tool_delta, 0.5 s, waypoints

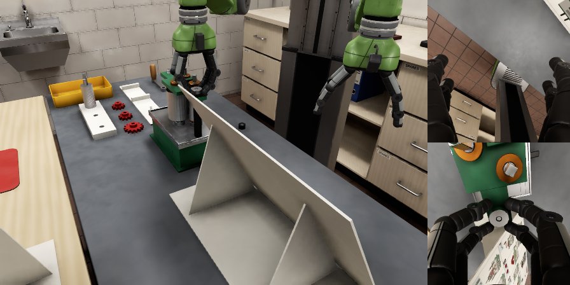R -44 285 714, 0 100 0, 94 0 33, 15, tips 18 -15 147, 18 16 147, -18 15 147, -18 -15 147. L 289 286 588, 0 100 0, -93 0 38, 126, tips 18 74 147, 18 -74 147, -18 -74 147, -18 74 147. Base. Camera 1345, 0 52 85, 100 1 0

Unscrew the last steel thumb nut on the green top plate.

R500500500500500621499t500499500i500500501m500500500r500499500 B500500500
